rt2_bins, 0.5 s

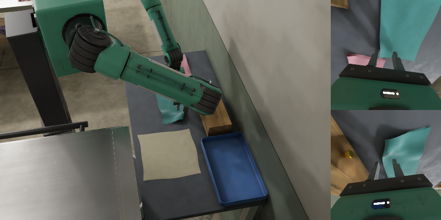R 482 -80 893, 4 22 -98, -99 17 0, 39. L 493 79 884, 1 1 -100, -98 19 -1, 39. Base. Camera 25 -1081 2126, 23 62 -75, 94 -35 0

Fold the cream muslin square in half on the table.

0 124 115 151 93 135 127 156 127 128 154 128 128 128 155 128 128 128
